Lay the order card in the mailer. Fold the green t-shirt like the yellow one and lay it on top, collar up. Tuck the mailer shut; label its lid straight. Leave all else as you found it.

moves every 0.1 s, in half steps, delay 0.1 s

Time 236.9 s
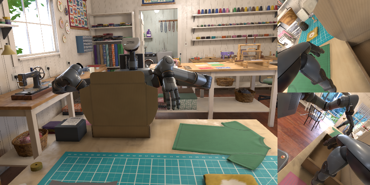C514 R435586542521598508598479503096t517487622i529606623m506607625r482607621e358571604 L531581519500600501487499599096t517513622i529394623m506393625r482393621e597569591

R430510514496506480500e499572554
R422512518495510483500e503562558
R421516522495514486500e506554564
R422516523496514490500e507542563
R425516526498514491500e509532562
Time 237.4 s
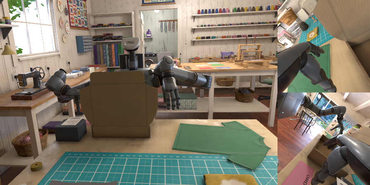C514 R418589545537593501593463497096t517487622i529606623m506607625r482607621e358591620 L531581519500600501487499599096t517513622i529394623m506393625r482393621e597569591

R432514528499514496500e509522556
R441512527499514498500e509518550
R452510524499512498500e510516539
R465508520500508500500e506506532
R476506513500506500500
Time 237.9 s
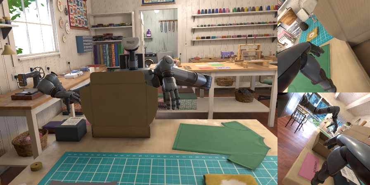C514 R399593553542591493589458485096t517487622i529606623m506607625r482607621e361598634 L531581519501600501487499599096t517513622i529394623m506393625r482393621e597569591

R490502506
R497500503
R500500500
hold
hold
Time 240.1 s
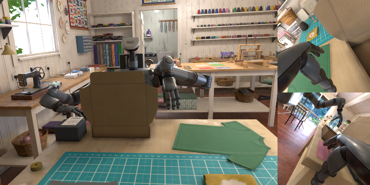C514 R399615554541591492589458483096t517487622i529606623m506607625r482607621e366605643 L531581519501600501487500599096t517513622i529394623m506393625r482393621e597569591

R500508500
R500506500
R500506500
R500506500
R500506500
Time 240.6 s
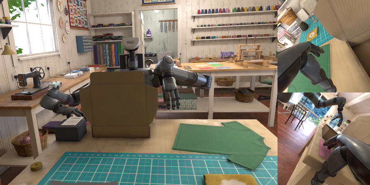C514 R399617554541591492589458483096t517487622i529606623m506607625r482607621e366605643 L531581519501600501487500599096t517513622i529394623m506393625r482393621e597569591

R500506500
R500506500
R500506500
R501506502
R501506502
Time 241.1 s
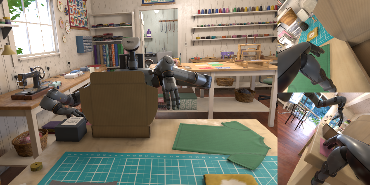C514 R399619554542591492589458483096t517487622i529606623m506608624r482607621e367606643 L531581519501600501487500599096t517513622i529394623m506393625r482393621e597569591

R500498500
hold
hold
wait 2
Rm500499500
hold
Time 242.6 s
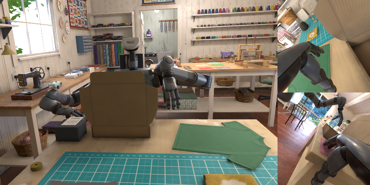C514 R397619555542591492589458483096t517487622i529607623m506608624r482607621e367606643 L531581519501600501487500599096t517513622i529394623m506393625r482393621e597569591

R483500502m500497501
R483502502i500498501m500496501
R484502500
R484502500
R483502502
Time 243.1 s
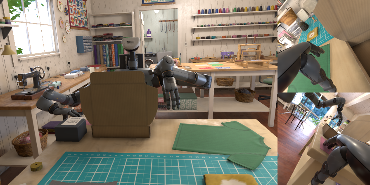C514 R393619555542590492589457483096t517487622i529606623m506608625r482607621e367606643 L531581519501600501487500599096t517513622i529394623m506393625r482393621e597569591

R483502502m500496500
R483502502
R483502502
R483502502m500496501
R482502500
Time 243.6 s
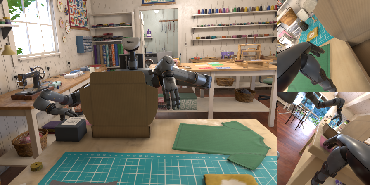C514 R388619556542590492589457483096t517487622i529606623m506607624r482607621e366606643 L531581519501600501487500599096t517513622i529394623m506393625r482393621e597569591

R482502500
R483502502
R483502502
R486502502
R492502499i500501500
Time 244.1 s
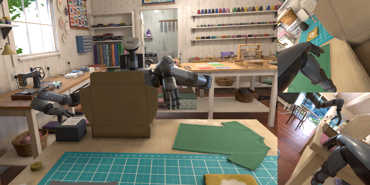C514 R384619556542590492589457483096t517487622i529605624m506607625r482607621e366605642 L531581519501600501487500599096t517513622i529394623m506393625r482393621e597569591

hold
hold
R500488500502500506500
R503474500502500511500
R510464496504500520500m500501500
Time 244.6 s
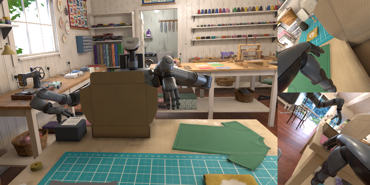C514 R383618556541591493589459483096t517487622i529605624m506605625r482607621e365605642 L531581519501600501487500599096t517513622i529394623m506393625r482393621e597569591

R517460495505500527500m500503500
R522460494505498530500
R523464493505498530500m500502499
R527466492505498530500
R533470492505498527500
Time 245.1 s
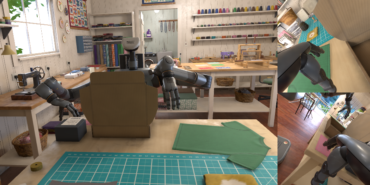C514 R387608555515599497597485483096t517487622i529605624m506607625r482607621e361596639 L531581519501600501487500599096t517513622i529394623m506393625r482393621e597569591

R542480493502500520500e488468484
R550490493499500514500e492476491
R554496495498500510500e495484488
R556498494498500510500e494484487
R556498494497500508500e494482487
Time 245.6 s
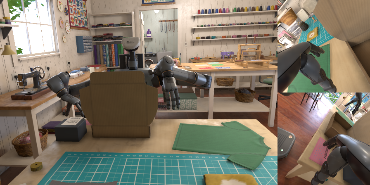C514 R399604553498600498599501483096t517487622i529605624m506607624r482607621e358588635 L531581519501600501487500599096t517513622i529394623m506393625r482393621e597569591

R554498492498500507500
R554500495498500507500
R553504494498500507500
R546514495498498504500
R537522497498498501500
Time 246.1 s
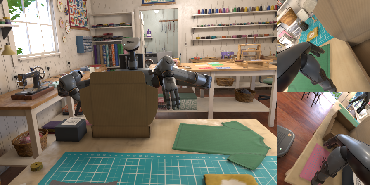C514 R413604551491600497598509483096t517487622i529605624m506607624r482607621e356582629 L531581519501600501487500599096t517513622i529394623m506393625r482393621e597569591

R523524499498500501500
R513520499
R504512499
hold
hold
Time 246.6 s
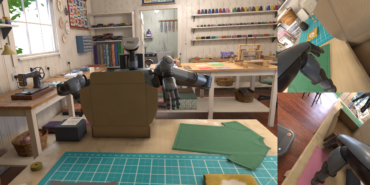C514 R418609551490599496598510483096t517487622i529605624m506607624r482607621e356580628 L531581519501600501487500599096t517513622i529394623m506393625r482393621e597569591

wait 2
R500504500
R500506500
R500506500
R500506500
R500506500
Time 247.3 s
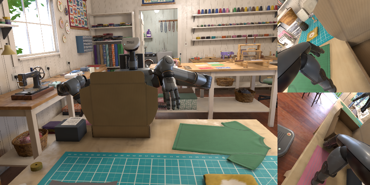C514 R418610551490599496598509483096t517487622i529605624m506607624r482607621e356581628 L531581519501600501487499599096t517513622i529394623m506393625r482393621e597569591

R500506500
R500506500
R500500500
Rm500500501
hold
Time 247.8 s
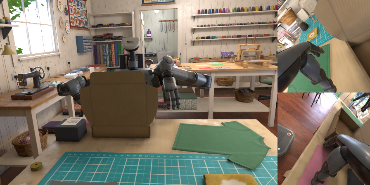C514 R418611551490599496598509483096t517487622i529605624m506607624r482607621e356581629 L531581519501600500487500599096t517513622i529394623m506393625r482393621e597569591

hold
hold
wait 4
R494502500
R489502502m500499500
R486502502
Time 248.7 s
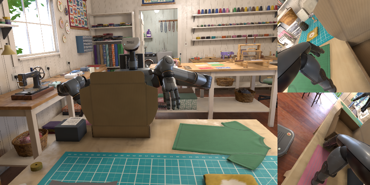C514 R417611551490599496598509484096t517487622i529605624m506609625r482607621e356581629 L531581519501600501487500599096t517513622i529394623m506393625r482393621e597569591

R486502502
R486502502
R486502502
R484502500m500497501
R484502500
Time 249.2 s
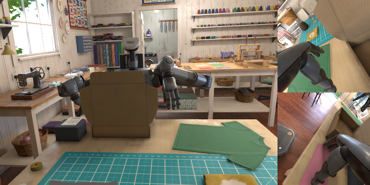C514 R413611551490599496598509484096t517487622i529605624m506608624r482607621e356583631 L531581519501600501487500599096t517513622i529394623m506393625r482393621e597569591

R486502502
R486502502m500496501
R486502502
R486502502
R484502500
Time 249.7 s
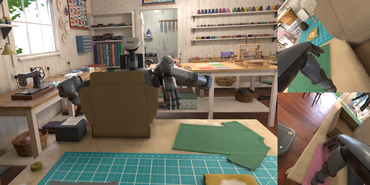C514 R410611551491599496598509483096t517487622i529605624m506608625r482607621e357585632 L531581519501600501487500599096t517513622i529394623m506393625r482393621e597569591

R484502500
R484502500m500496500
R487502501
R487502501
R486502502
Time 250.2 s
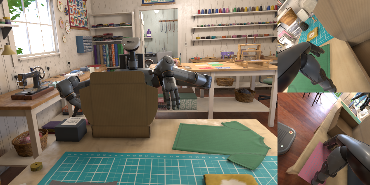C514 R406611552490599496598509483096t517487622i529605624m506605624r482607621e357586634 L531581519501600501487500599096t517513622i529394623m506393625r482393621e597569591

R484502500m500499501
R484502500
R484502500m500499501
R486502502i500502499
R486502502
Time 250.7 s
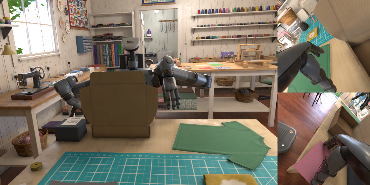C514 R402611552491599496598509483096t517487622i529605624m506607625r482607621e358587635 L531581519501600501487500599096t517513622i529394623m506393625r482393621e597569591

R486502502
hold
hold
hold
R489494502500502497500t500505502i500495501m500494500r500495500
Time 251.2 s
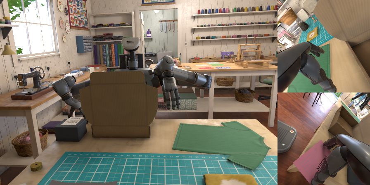C514 R400611552490599496598509483096t517487622i529604624m506607625r482607621e358588636 L531581519501600501487500599096t517513622i529394623m506393625r482393621e597569591

R476486505499504490500t500511502i499489501m500489500r501489500
R465480509500506482500i499490500m500489499r501488500
R460478511497508476500t500511501i499493499m500489500r501489500
R461486510496508471500t500510500i499493499m500488500r501488500
R465496512495506470500t500509499i499490499m500488500r501488500
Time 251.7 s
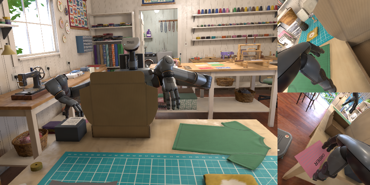C514 R393607554505600494597493478075t517500624i528591625m506592625r483592621e360593639 L531581519501600501488499599096t517513622i529394623m506393625r482393621e597569591

R467502511495506470500t500509500i499489500m500488500r501488500
R468506512495506470500t500510500i500495500m500495500r500495500
R468506512493506471500t500504500i500495500m500495500r500495500e517526517
R469506514493504471500t500503500
R471506512493504471500t500503500m500498500
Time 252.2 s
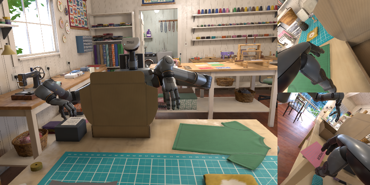C514 R385607557533594488590465475050t517513624i527579625m506579625r485579621e365602644 L531581519501600501487499599096t517513622i529394623m506393625r482393621e597569591

R474508510493506471500t500507500i500497500m500498500
R479510510492506470500t501520497i499489499m500494499
R485512508491504471500t500503500i500498500m500499500
R488514508491504471500t500495500i500503500m500502500
R492514507491504471500t499490501
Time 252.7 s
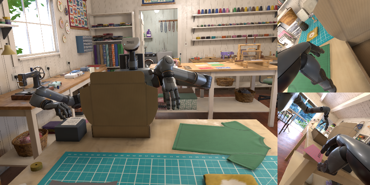C514 R380610559556580480576440475033t517524623i526573624m506575624r485578621e370611647 L531581519501600501487500599096t517513622i529394623m506393625r482393621e597569591

R492516507491506471500
R492516507489506472500
R494516505488504471500e524524503
R495516504488504471500
R501514502489504472500
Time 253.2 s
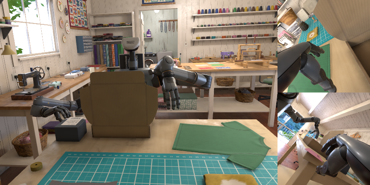C514 R379613561575559470555419479045t517516624i526577624m506578624r485578621e377619647 L531581519501600501487500599096t517513622i529394623m506393625r482393621e597569591

R509514498489504472500
R516512494489502472500
R519510491489502475500
R517508493493502483500
R513504494495502488500
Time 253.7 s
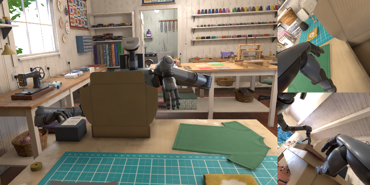C514 R383616559586536462533407486045t517516624i526577624m506578624r485578621e385626646 L531581519501600501487499599096t517513622i529394623m506393625r482393621e597569591

R507502496496500493500
hold
hold
hold
R504498505500502500500t500507500i500496500m500495500r500495500
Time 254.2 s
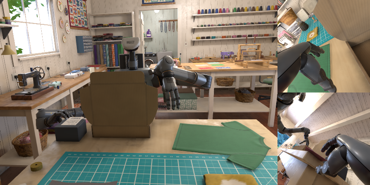C514 R384616558587531462529405488045t517516624i526577624m506578624r485578621e388628645 L531581519501600501487500599096t517513622i529394623m506393625r482393621e597569591

R508498506
R510498505502504499500i500496500m500495500r500495500
R508500503500504497500t500505500i500496500m500495500r500495500
R510500505t500504500i500496500m500495500r500495500
R510498505499502498500t500504500i500496500m500495500r500495500
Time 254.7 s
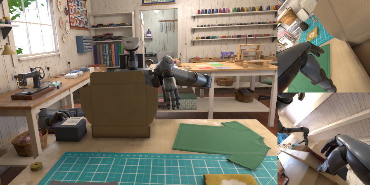C514 R386615560586530459527405487031t517524624i526572624m506571624r485571621e390629647 L531581519501600501487500599096t517513622i529394623m506393625r482393621e597569591

Rt500504500i500496500m500495500r500494500
Rt500504500i500496500m500495500r500495500
R500500500t500504500i500496500m500495500r500494500
Rt500505500i500496500m500495500r500494500
Rt500505500i500496500m500495500r501494500
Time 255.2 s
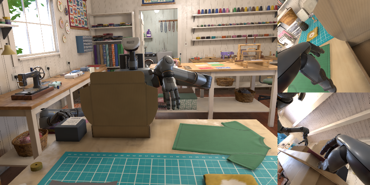C514 R387615560586530459527404487018t517530624i525566624m506563624r486562621e391629648 L531581519501600501487500599096t517513622i529394623m506393625r482393621e597569591

Rt500505500i500496500m500495500r501494500
Rt500505500i500496500m500495500r501494500
Rt500505500i500496500m500495500r501494500
Rt500505500i500496500m500495500
Rt500505500i500496500m500495500
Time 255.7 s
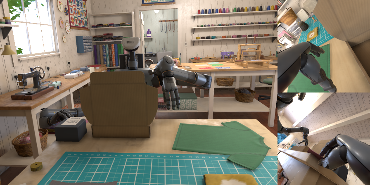C514 R387615560586530459527404487004t517537624i525560624m506555625r487553621e391629648 L531581519501600501487500599096t517513622i529394623m506393625r482393621e597569591

Rt500502500i500496500m500499500
Rt500500499i500495500
Rt500506498i500499499m500497498r500498500
Rt501511497i500498499m500495498
Rt502516495i500496498m500494498
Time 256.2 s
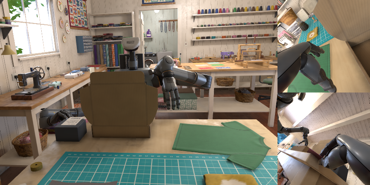C514 R387615560586530459527404487000t517539624i524556624m506554625r487551621e391629648 L531581519501600501487500599096t517513622i529394623m506393625r482393621e597569591

Ri500494498m500493497
hold
Rt501512496
R500498500
R502486499
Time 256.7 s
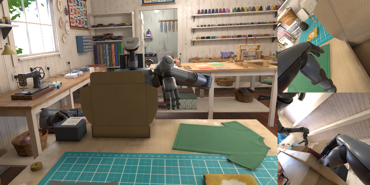C514 R387615560586529459527404487000t517541623i524557624m506555625r487550621e391629648 L531581519501600501487500599096t517513622i529394623m506393625r482393621e597569591

R502468499501498502500
R502450499503496503500e477484504
R503436497504496505500
R506432495502494506500t502511496i499493497r500499500
R512432492501494504500e483496480
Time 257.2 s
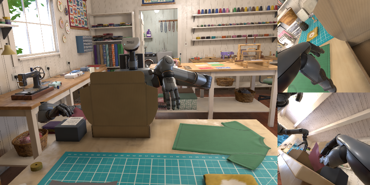C514 R388603559586533462530406486000t517544623i524555624m506553625r487550621e387627649 L531581519501600501487500599096t517513622i529394623m506393625r482393621e597569591

R522436486501492504500t501507498i500496499e492504470
R531442481502492506500t500505498i500497499m500495498e486500469
R540450476504492507500e484498466
R546458473504490507500e493508456
R549460471502490509500e493504453
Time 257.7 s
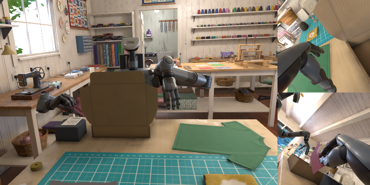C514 R395588555587539469537408486000t517543623i524555624m506552625r487549621e383626642 L531581519501600501487500599096t517513622i529394623m506393625r482393621e597569591

R552460471502490509500
R552464471502490509500
R553468469502490509500
R556476470502492509500t500507498
R560482469502492509500t501508497i500496499m500495498
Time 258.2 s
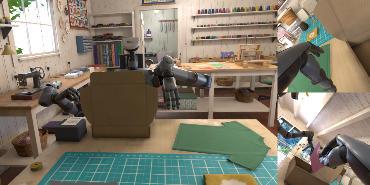C514 R409579547586547479546412488000t517543623i524555624m506552625r487549621e378624630 L531581519501600501487500599096t517513622i529394623m506393625r482393621e597569591

R560488469502492509500t501510496i500495498m500494497e482484465
R560492469499494508500e484482466
R560496469499494508500
R562496467502494509500
R562496467502494509500
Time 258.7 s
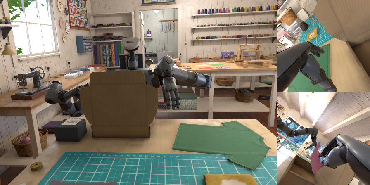C514 R426577539583555486554416491000t517544623i524554624m506552625r487549621e374619619 L531581519501600500487500599096t517513622i529394623m506393625r482393621e597569591

R563498469501494510500
R563498469501494510500
R562498470501494510500e493476453
R562504470501494507500e495476454
R563510472501496507500
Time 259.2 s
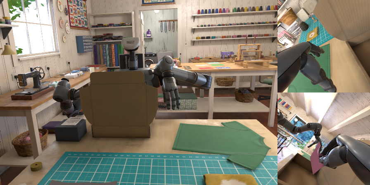C514 R443576531578562492562422493000t517544623i524554624m506552625r487549621e372614606 L531581519501600501487500599096t517513622i529394623m506393625r482393621e597569591

R561518476499498508500
R558524481499498508500
R553530485501498507500
R548530488501498507500
R537524491t500509497
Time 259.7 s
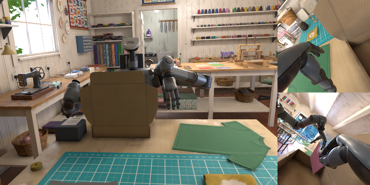C514 R458583526573568496568427495000t517544623i524554624m506552625r487549621e373610596 L531581519501600501487500599096t517513622i529394623m506393625r482393621e597569591

R526516493500500503500
R513510497
hold
hold
hold
R500506500496500501500
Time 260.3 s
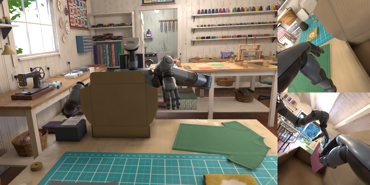C514 R463586524572570496569428495000t517544623i524554624m506552625r487549621e375610594 L531581519501600501487500599096t517513622i529394623m506393625r482393621e597569591

R501512502493502504500
R501518502490502506500
R501524502487500509500
R503526500487500509500
R503526500485500508500
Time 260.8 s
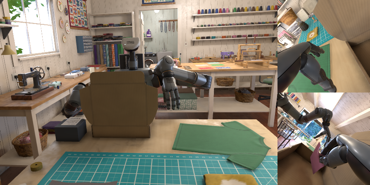C514 R463590524569572490572431500000t517544623i524554624m506552625r487549621e374611595 L531581519501600501487500599096t517513622i529394623m506393625r482393621e597569591

R501524502485502508500
R501522502488502508500e494496511
R501518502491500508500
R501514502494500505500
hold
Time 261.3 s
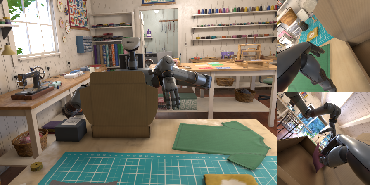C514 R463596524563575481577437507000t517544623i524554624m506552625r487549621e374611598 L531581519501600501487500599096t517513622i529394623m506393625r482393621e597569591

hold
hold
Rt500504498i500498499m500497498
Rt499500500i500499500m500499500
Rt500499500i500501500m500501500r500501500
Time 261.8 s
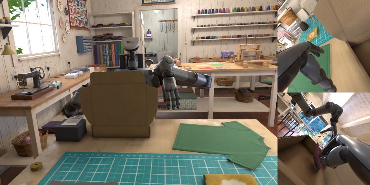C514 R463597524563575480578438508000t517543623i524554624m506552625r487549621e373611598 L531581519501600501487500599096t517513622i529394623m506393625r482393621e597569591

Rt500499500i500502500m500502500r500502500
Rt500498500i500503500m500503500r500503500
Rt500497500i500503500m500503500r500504500
Rt500489500i501510501m500510500r499510500
Rt500483500i501515501m500513500r499515500
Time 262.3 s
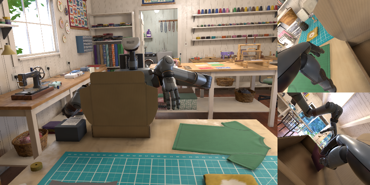C514 R463597524563575480578438508000t517540623i524558624m506555625r487552621e373611598 L531581519501600501487500599096t517513622i529394623m506393625r482393621e597569591

Rt500481500i502518500m500513499r498517500
R500500500i501512500m500512500
Ri500505500m500508500r499510500
Ri500499500
Rt500498500
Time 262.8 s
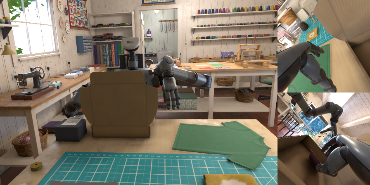C514 R463597524563575480578438508038t517520623i526577625m506573625r485571621e373611598 L531581519501600501487500599096t517513622i529394623m506393625r482393621e597569591

hold
R500500500
hold
hold
hold
R496498501
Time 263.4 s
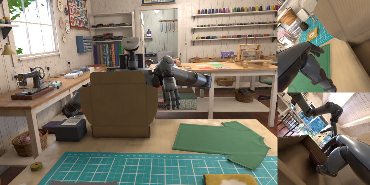C514 R463597524563575480578438508040t517518623i526575624m506575625r485575621e373611598 L531581519501600501487500599096t517513622i529394623m506393625r482393621e597569591

R486492502
R479488503
R476488503
R476488503
R479490503
